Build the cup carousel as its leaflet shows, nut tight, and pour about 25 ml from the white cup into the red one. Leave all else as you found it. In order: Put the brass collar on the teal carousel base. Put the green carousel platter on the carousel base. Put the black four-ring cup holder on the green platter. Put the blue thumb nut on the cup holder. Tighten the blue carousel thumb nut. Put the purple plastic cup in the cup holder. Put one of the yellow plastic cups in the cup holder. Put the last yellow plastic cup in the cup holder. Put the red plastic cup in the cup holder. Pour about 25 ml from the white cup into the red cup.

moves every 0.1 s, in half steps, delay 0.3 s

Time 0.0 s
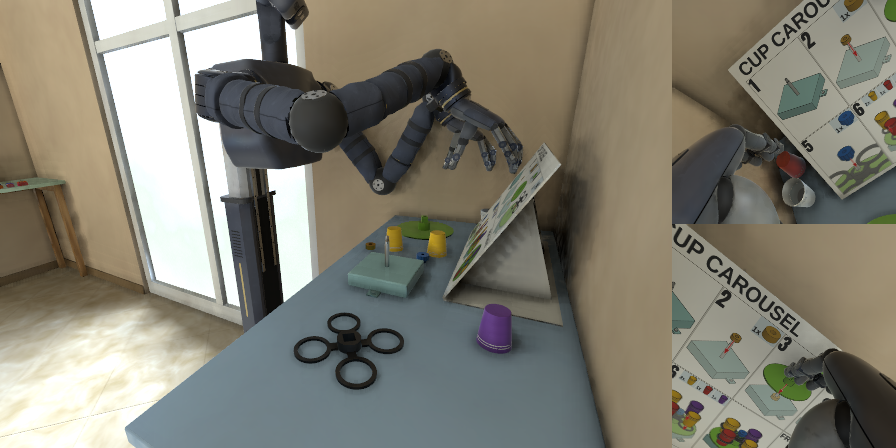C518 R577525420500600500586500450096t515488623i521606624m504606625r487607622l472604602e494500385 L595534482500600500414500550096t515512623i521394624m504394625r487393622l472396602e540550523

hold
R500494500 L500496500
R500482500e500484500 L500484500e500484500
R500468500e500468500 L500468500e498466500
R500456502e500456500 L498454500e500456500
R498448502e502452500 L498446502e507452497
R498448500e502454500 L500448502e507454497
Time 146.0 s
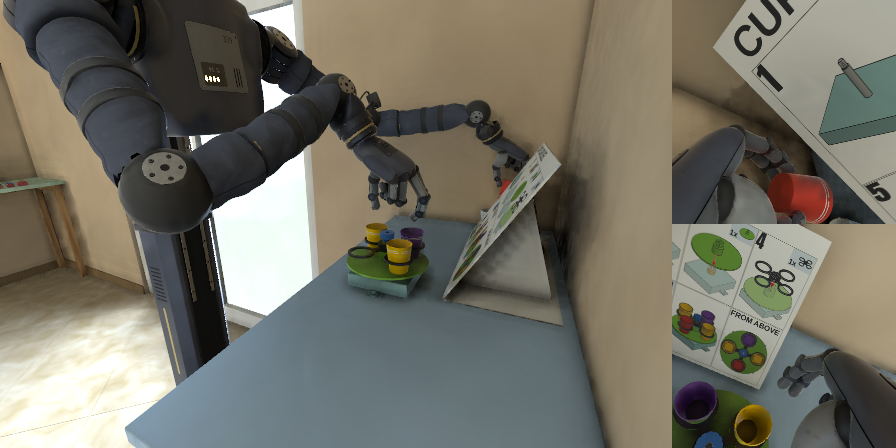C518 R526537393507594533581514443064t515507624i524586625m507586625r490540566l479539560e449518337 L617544483507598518405501531033t515476624i523428626m506429625r490459557l479459552e519502517

R484486485536512494500 L414476469480494521500t501488497m500505498r500498499e473482538
R484486485535512496500 L426480448475492524500t501489498i500506499
R486488485533510496500 L436484436473490528500t501490498i500505499m500504499
R488488488534510494500e449510489 L441484433472490530500
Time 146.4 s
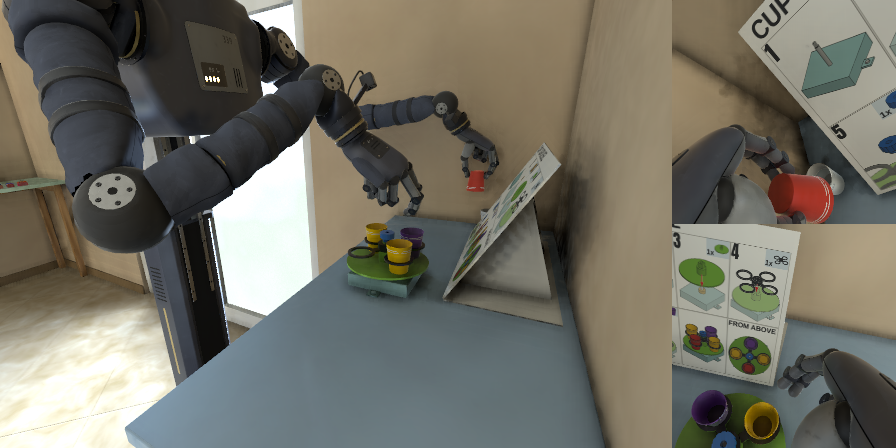C518 R524534391514584552577524441064t515507624i524586625m507586625r490540566l479539560e438522334 L599539485500599511404497529033t515476624i523428626m506429625r490458556l478458551e509496532

R486488487534512494500 L441484433473490528500t500491498
R486486487534512494500 L439484432473490526500
R484486489534512494500 L439484432473492526500
R486486489534512494500 L440484435473492526500t501491498
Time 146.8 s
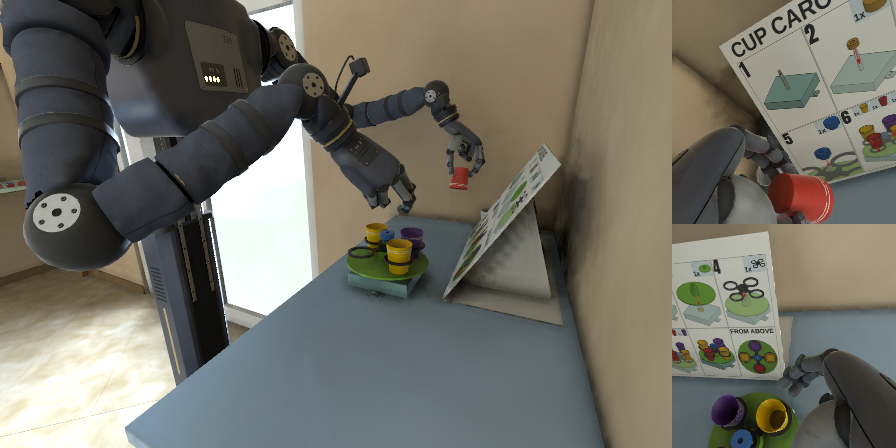C518 R521530389523567571573536442064t515507624i524586625m507586625r490540566l479539560e427525332 L584535470481598491404483524033t515477624i524428626m506429625r490457556l478458551e509499531

R486488489534510494500 L438488434473490528500t501490498
R486488489536510494500 L439488432473490526500
R486488489536512494500 L439486432473492526500
R486488489534512494500 L438486434473492526500
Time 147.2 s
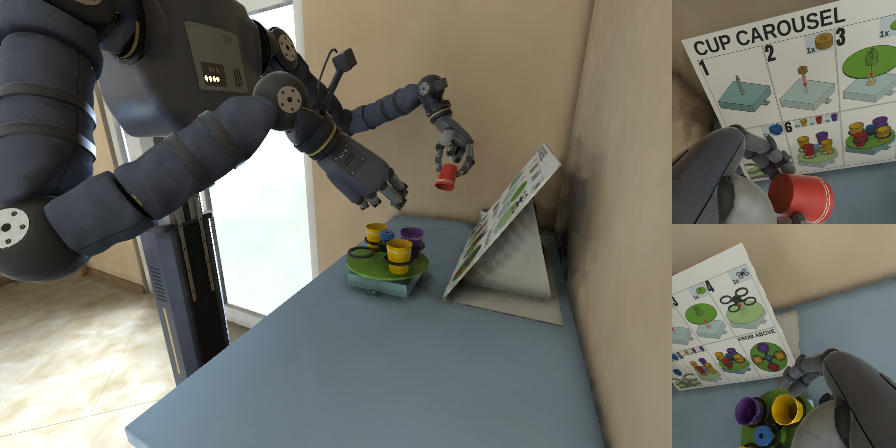C518 R518526387533543584570549448064t515507624i524586625m507586625r490540566l479539560e416528333 L568531452462586467408468522033t514477624i524428625m506429625r490457556l478458551e508504528

R485488491534512494500 L438486434473490526500
R485488491534510494500 L439486432473490526500
R487490492529510495500 L439488432473492526500
R491492492523508496500 L439488432473492526500
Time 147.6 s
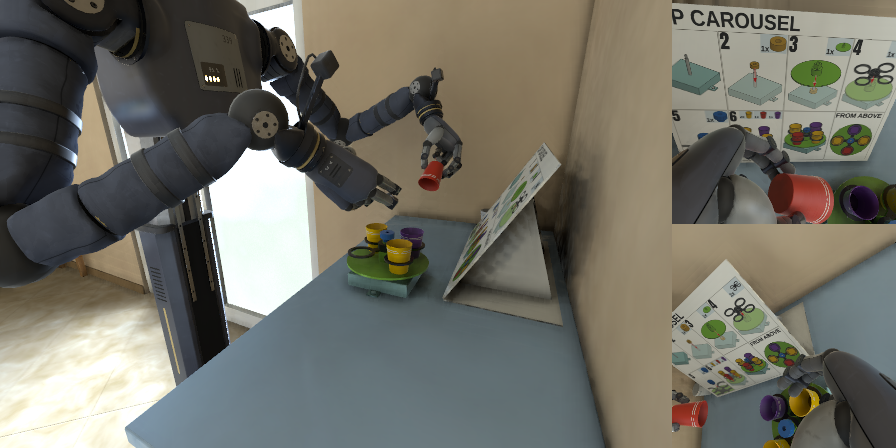C518 R515523385541521589568558455064t515507624i524586625m507586625r490540566l479539560e405530336 L556528439451572450413457524033t514477624i524428625m506429625r490457556l478458551e504512523

R494494497517504497500 L437488432475492526500
L436488434475492524500
L437488432473490524500
L437488432473490526500
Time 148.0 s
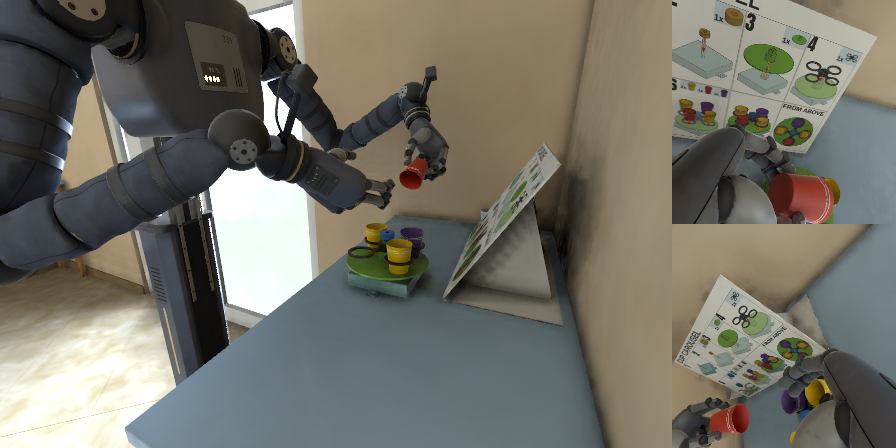C518 R513520383547502588567564463064t515507624i524586625m507586625r490540566l479539560e398531339 L542524423444550434420446527033t514477624i524428625m506429625r490457556l478458551e499520517

L444490439476492522500
L455492454481494517500
L471496470488496512500
L490498488t502490498i499506499
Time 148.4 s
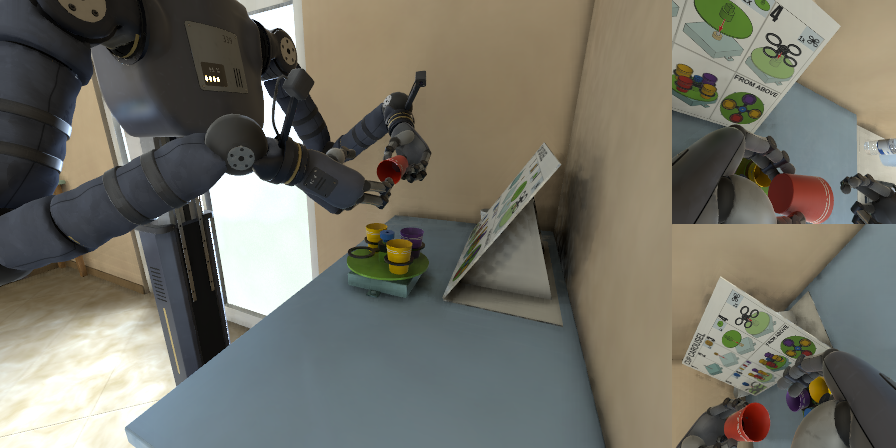C518 R513520383547500588567564464064t515507624i524586625m507586625r490540566l479539560e398531339 L528520408442525423429438534033t514477624i524428625m506429625r490457556l478458551e490529509

hold
R500500500
hold
R505500509500502500500
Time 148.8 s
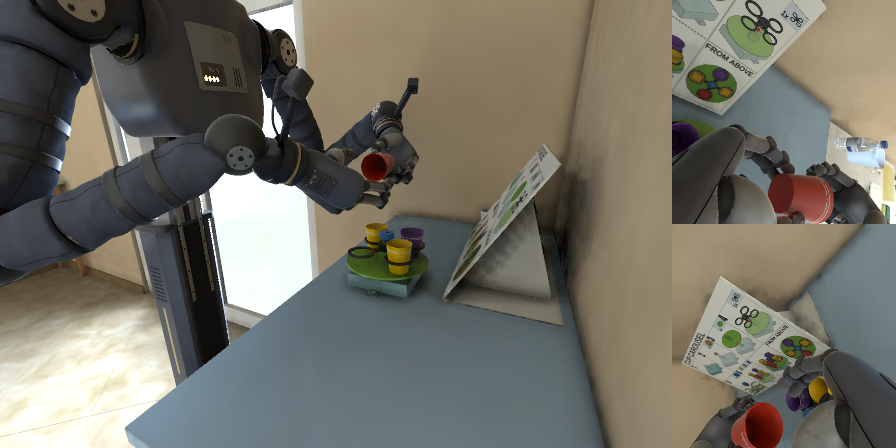C518 R513520383547500588567564464064t515507624i524586625m507586625r490540566l479539560e398531339 L523519402442514420433436537033t515477624i524428625m506429625r490457556l478458551e487531506

R513500529
R521500542502502500500
R523500543 L500500502
R519500532
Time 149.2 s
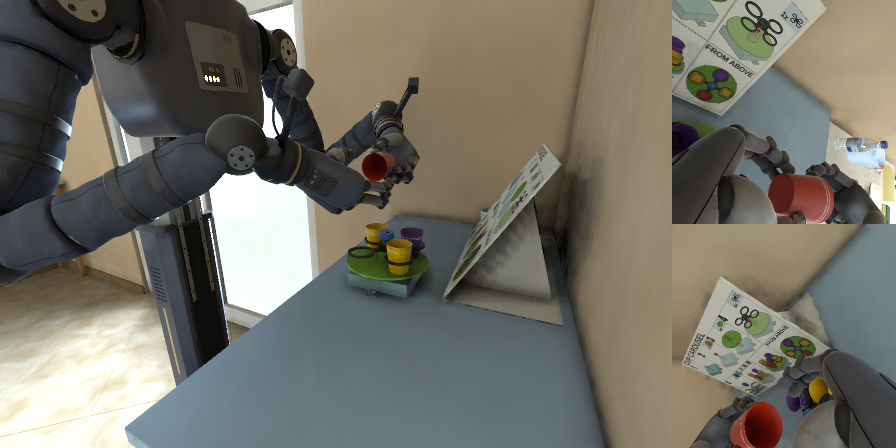C518 R514520386548500588567564463064t515507624i524586625m507586625r490540566l479539560e400532341 L523519402442515420433436537033t515477624i524428625m506429625r490457556l478458551e487531506

hold
hold
R498500498
Rt500509500i500491500m500492500
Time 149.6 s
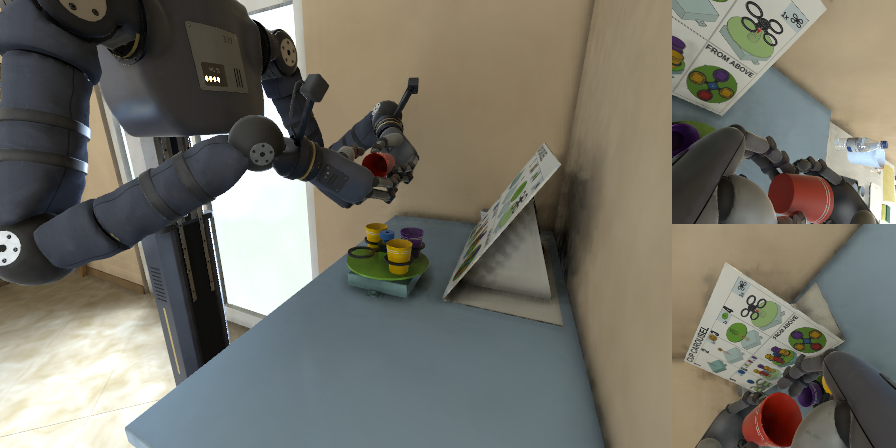C518 R518520393549499587567565463064t515507624i524586625m507586625r490540566l479539560e404535347 L523519402442515420433436537033t515477624i524428625m506429625r490457556l478458551e487531506

Rt500513500i500487500m500488500
Rm500488500
Rt500503500i500499500m500499500l500500499
Rt501506499i500499500m499500500r500500498l500500498
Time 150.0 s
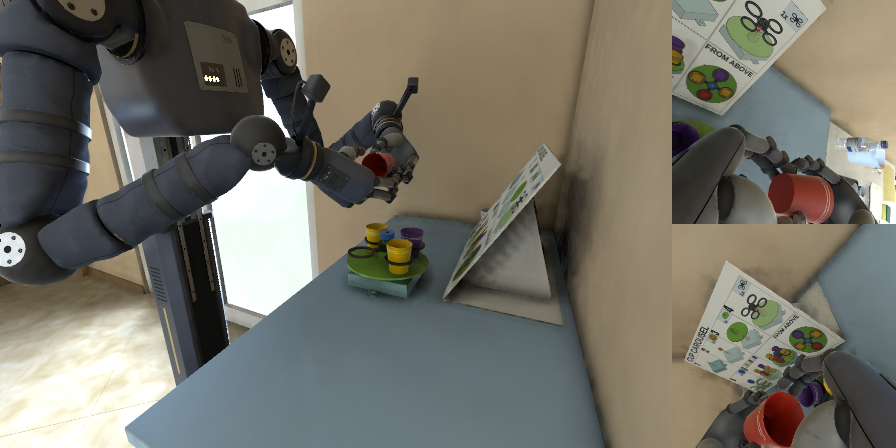C518 R518520392549499587567565463056t515511624i524582625m507582625r490540566l479539560e404535347 L523519402442515420433436537033t515477624i524428625m506429625r490457556l478458551e487531506

Rt501512498i499496500m499497499r500500497l500500497
Rt501512498r500500497 Lt500495499i500503499m500502499
Rt501514498i499492499m500493499r500500497l501500497 Lt499500500i500501500m500501500
Rr500500497 Lt500502500i500499500m500498500
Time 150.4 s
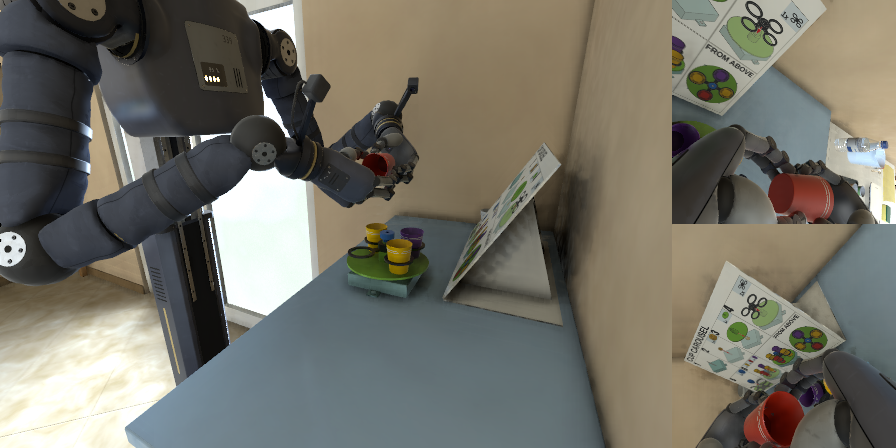C518 R518520393549499587567565463042t515519624i524576625m506576625r490540564l479539558e404535347 L523519402442515420433436536033t515477624i524428626m506429625r490457556l478458551e487531506

Rt501514498i500492499r500500497l501501498 Lt500503500i500497500m500497500
Rr500500497l500500498 Lt500504500i500496500m500496500
Rt501512498m500495499l500500498 L500500500t500507500i500493500m500493500r500501502l500501501
Rt501511498i499493499r500501497l500500498 Li500496500m500495500r500504503l501503503
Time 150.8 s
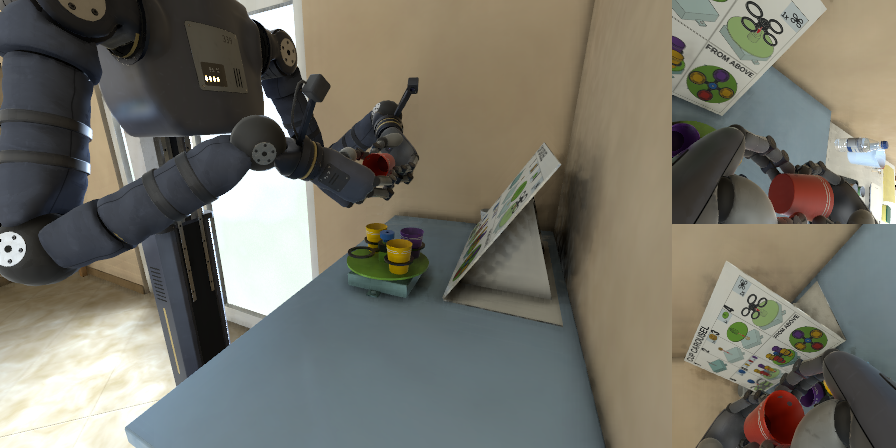C518 R518520392549499587567565463040t515520624i524575625m506575625r490540560l479540555e404535347 L523519402442515420433436537038t515479624i524425626m506426625r490457556l478458551e487531506

Rt501510499i499494499m500496499l500501498 Lr500501505l501502505
Rt501509499 Lr500501504
Rt500508499i499495499m500497499r499501499l500501499 Lr500499505l500500502
R495500493498500500500l500501499 L506500511t500503500i500497500m500497500r500501505l500500502
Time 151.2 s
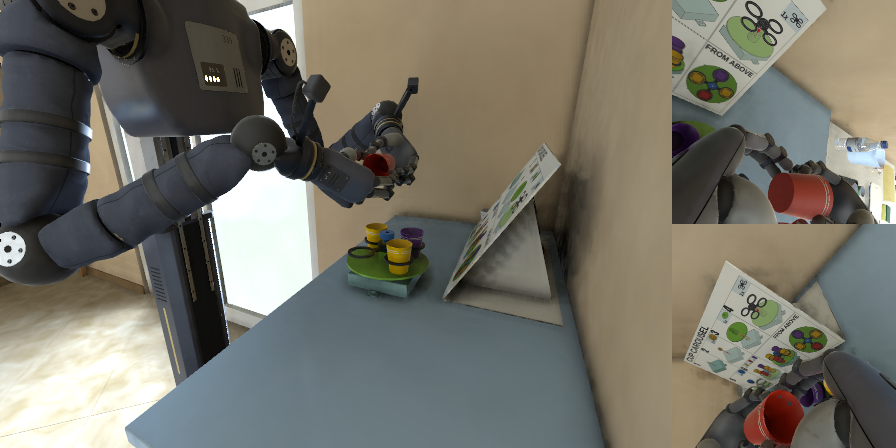C518 R518520392549499587567565463041t515519624i524575625m506575625r491541557l479540552e404535347 L523519402442515420433436537050t515485624i524421626m506421625r490459560l479461555e487531506

R485502479494498501500r499501499 L517500531
R483504479486496502500r500502499 L534502551505502497500t500508500i500493500m500493500r500500502l500500502e507486528
R491504494475492504500 L552508562514504490500i500494500m500494500r500500501
R499506508468488507500 L564512564521506483500l500500502
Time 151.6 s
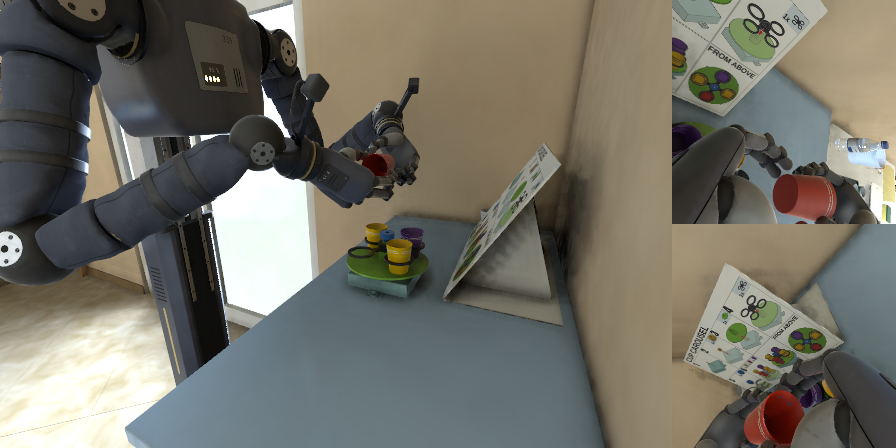C518 R516520390548503588567564461041t515519624i523575625m506575625r490542556l478541551e403534345 L526519407442515420432436536055t515488624i524418626m506418625r490460565l478461557e487530509

R500508514466488506500 L569514559526508480500l501500502
R500508514464488506500 L566514554528508479500
R498506514464488506500 L562514552530508479500
R498506514466488506500 L562516550530506479500
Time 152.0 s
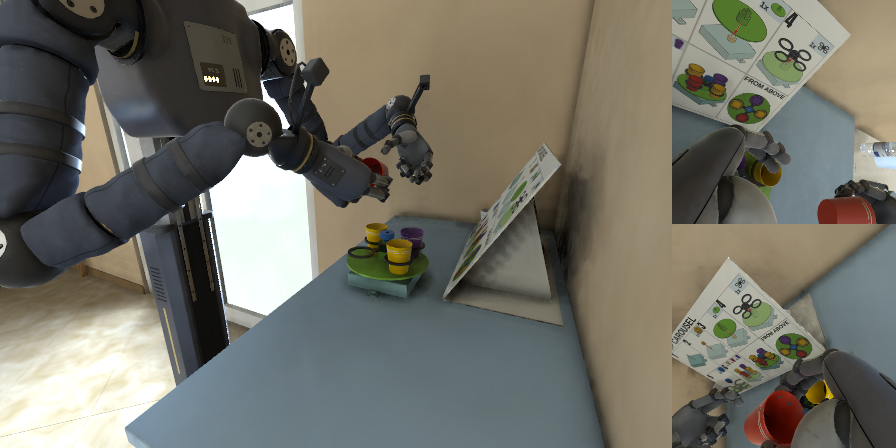C518 R515522391541522588568557454041t515519624i523575625m506575625r490543556l478541551e407532340 L538522419442532426427439531066t515494624i524413626m506413625r490460566l478461559e495523516

R499508516466488506500 L564516550528506479500
R499508516466488506500 L564516552528508477500
R499506516466488506500e551484489 L564516552530508477500
R499506516464488506500 L562516550530508479500
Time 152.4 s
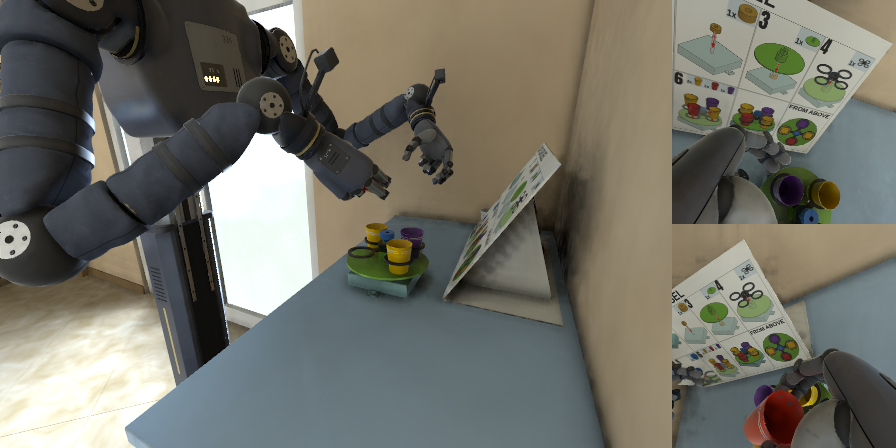C518 R514525394532547582570547446041t515519624i523575625m506575625r490543556l478541551e417530337 L552527431445557439419445522066t515494624i524413626m506413625r490460566l479461560e504515520

R499508516464488506500 L560516549528508479500
R499510516466488506500 L560518549528508477500
R499508518466488506500 L562518550528506477500
R499508518466490506500 L562516550528506479500
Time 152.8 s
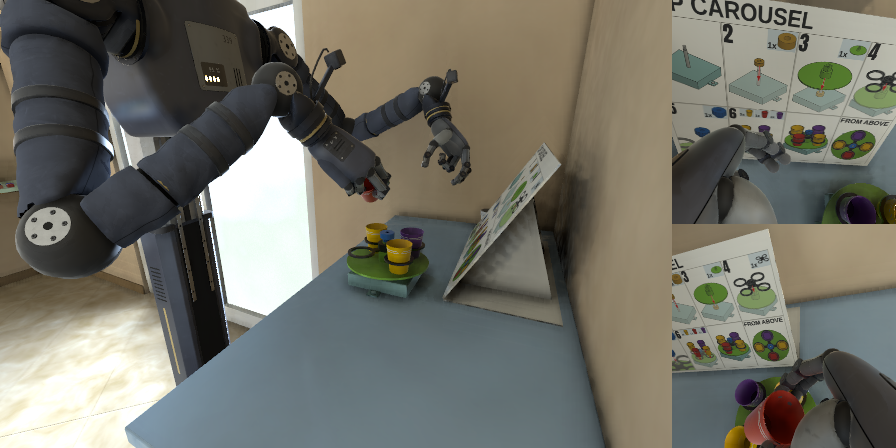C518 R514528397521571567574533441041t515519624i523575625m506575625r490543556l478541551e428527336 L568532445454579460411456516066t515494624i524413626m506413625r490460566l479461560e511507521

R499508518466488506500t502509498i500495499 L560516549530508479500
R499510518466488508500 L561518547530508477500
R499510518464488508500 L561520547528508477500
R499510518464488506500t501511498i499494499m500496499e558470506 L560520549528506479500
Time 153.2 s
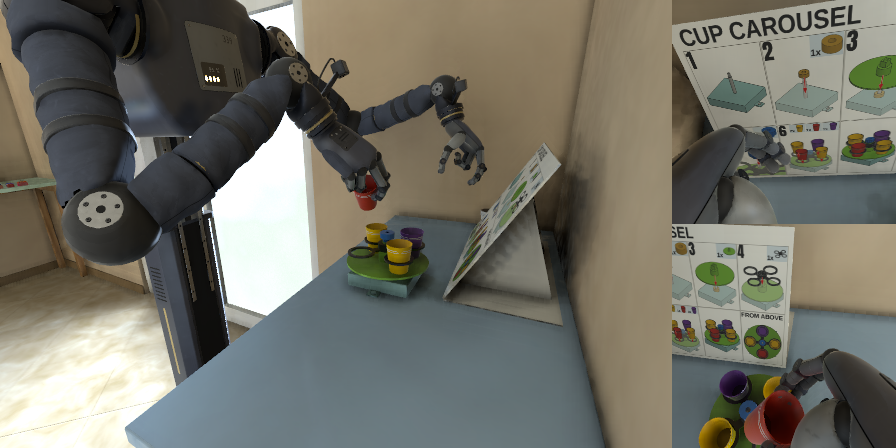C518 R513530400514585551577523441041t515519624i523575625m506575625r490543556l478541551e440524338 L580536455464591478407467513066t515494624i524413626m506413625r490460566l479461560e516502521

R497510518466488506500t500513498i499493499m500495499e561458499 L560518549528506477500
R497512518466488506500i499492499m500494499e557464510 L560520549528508477500
R499516518466488506500e549476523 L560520549530508479500
R499530518468490507500e534486526 L560520549528508477500
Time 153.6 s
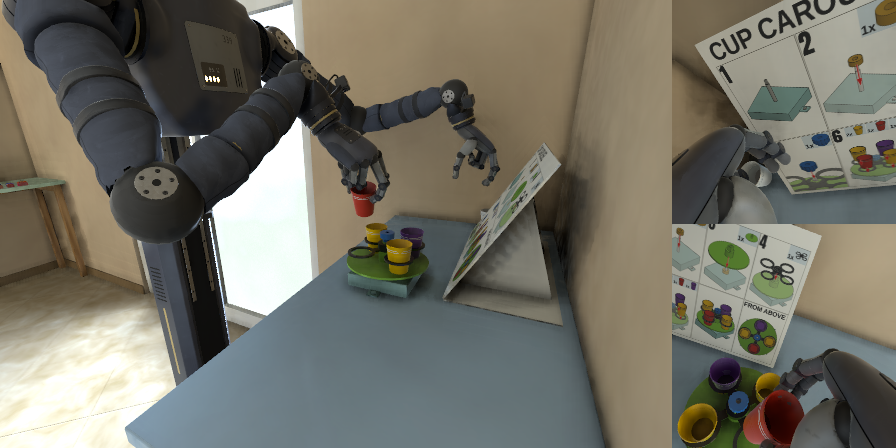C518 R512533403505597524582510444041t515520624i524575625m506575625r490543556l478541551e453518340 L596541468482598504402482512066t515494624i524413626m506413625r490460566l479461560e519500520

R497550516473490505500t501512498i500493499m500495499e518496525 L559522547528508477500
R498562512481492503500t501511498i500494499e503506517 L555534544526506478500
R497562506492498501500m500496499e491514506 L548554537524506482500
R498544500498500500500t501510499 L532566524517504487500
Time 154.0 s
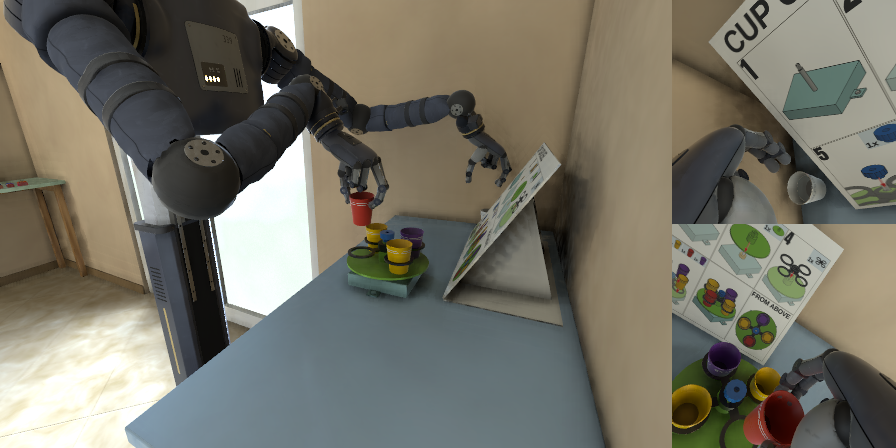C518 R512540406500600504586502448041t515519624i524575625m506575625r490543556l478541551e460514345 L609545479496597524401493515066t515494624i524413626m506413625r490460566l479461560e521499518

R500518498 L513562508507502493500
R500504500i499495499 L500546502
L498522500
Rt501509498m500497499
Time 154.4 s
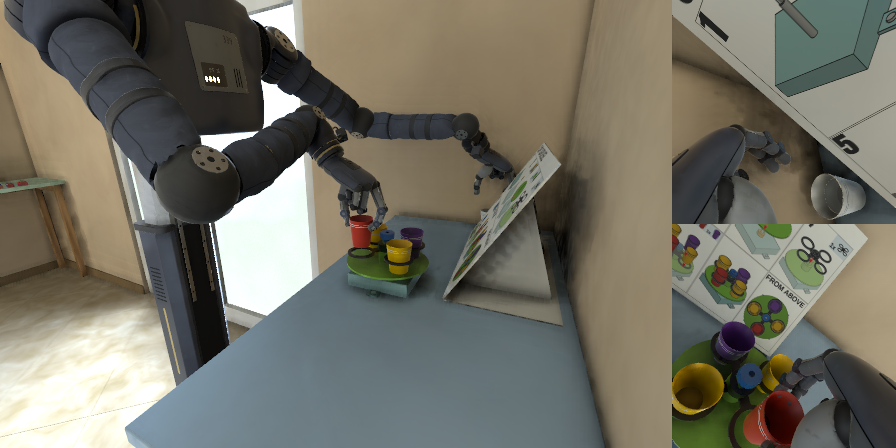C518 R512550406500600500586500449041t515519624i524575625m506575625r490543556l478541551e459516346 L616557485506593536402499518066t515494624i524413626m506413625r490460566l479461560e521503514

hold
hold
Rt501511498i499494499m500496499
R498502500t501513498i499493499m500495499
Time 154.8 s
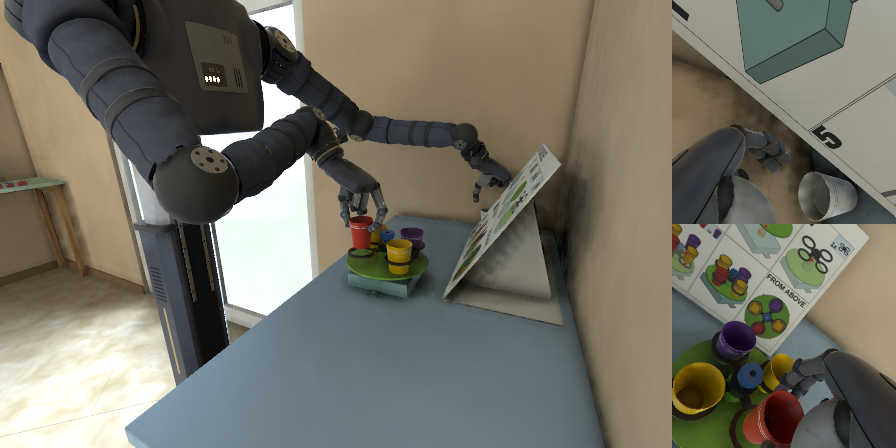C518 R512550406500600500586500449041t515519624i524575625m506575625r490543556l478541551e458517346 L616560485506593535402500518066t515494624i524413626m506413625r490460566l479461560e520504513

R498514500
R498526500500500502500
R500530498
R500530498
R500530500
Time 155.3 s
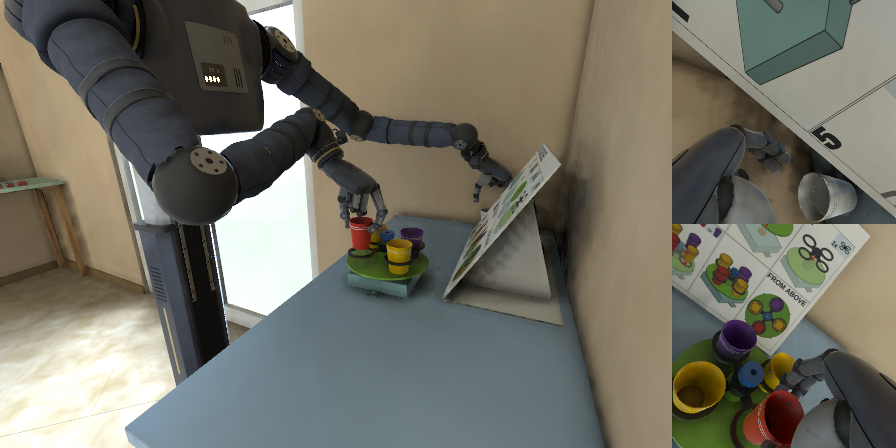C518 R512553406499600500586500449041t515519624i524575625m506575625r490543556l478541551e457518346 L616560485506593535402500518066t515494624i524413626m506413625r490460566l479461560e520504513

R500526500
R498516500
Rt501511498
R500500500
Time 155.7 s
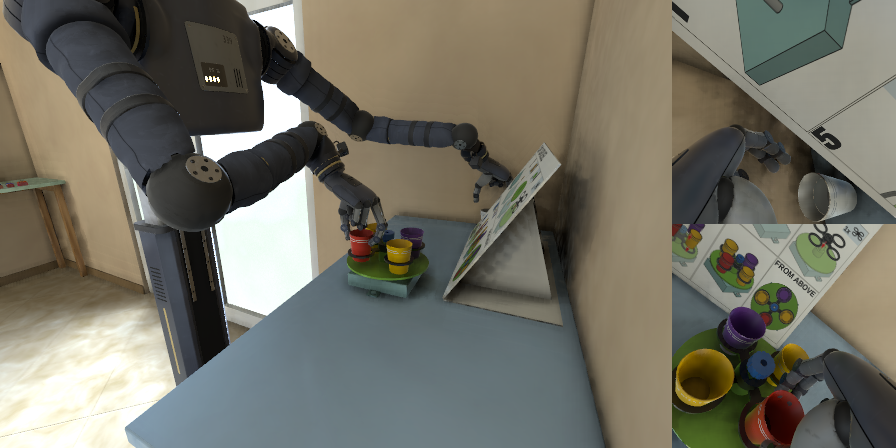C518 R512559406499600500586501449041t515520624i524575625m506575625r490543556l478541551e455519346 L616560485506593535402500518066t515494624i524413626m506413625r490460566l479461560e520504513

hold
Rt501508499i500495499m500496499
Rt500503500i500498500m500499500
Rt500499500i500501500m500501500
Rt500498500i500502500m500502500
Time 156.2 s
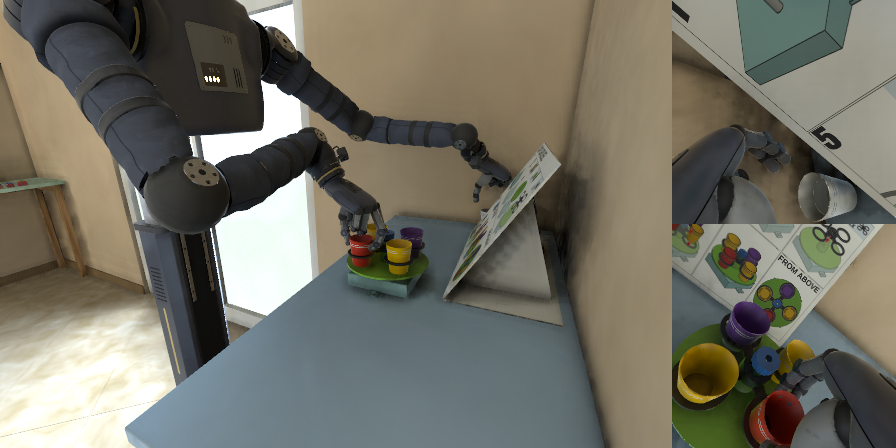C518 R512560406499600500586500449041t515519624i524575625m506575625r490543556l478541551e455520346 L616560485506593535402500518066t515494624i524413626m506413625r490460566l479461560e520504513

Rt500497500i500504500m500504500
Rt500496500i500505500m500505500
Rt500493500i500507500m500507500r500498504l500500503
Rt500494500r500499503l500499503
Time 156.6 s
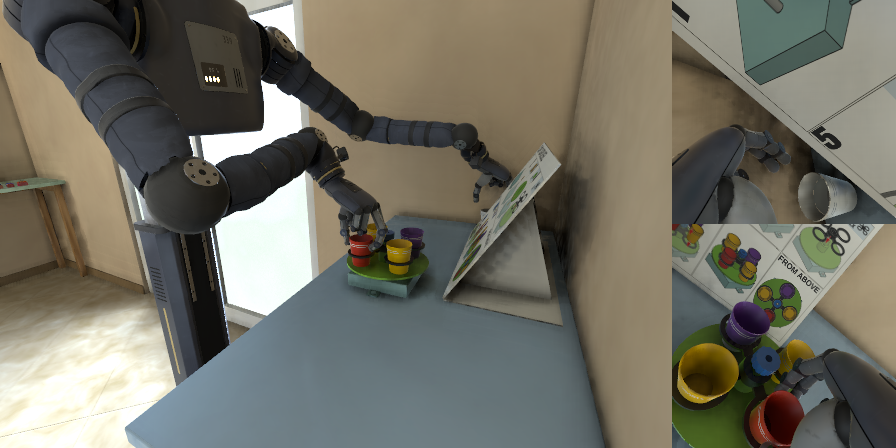C518 R512560406499600500586500449046t515517624i524577625m506577625r490543556l478541551e455520346 L616560485506593535402500518066t515494624i524413626m506413625r490460566l479461560e520504513

Rr500498507l501498506
Rr500500504l500499504
R500496500t500497500i500502500m500503500r500500504l500500503 L498502500
R500476500r500500502l500500502 L498520500
